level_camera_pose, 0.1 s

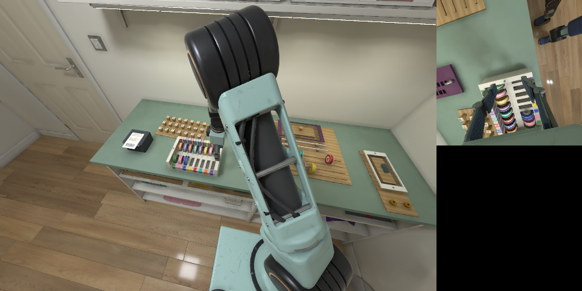R 5 622 465, 1 100 8, -20 8 -98, 66. Base. Camera 1563, 0 78 63, 100 0 0
R501656366501600508480508402066 B500500500

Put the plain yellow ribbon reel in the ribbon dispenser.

R515656365501600506480506402066
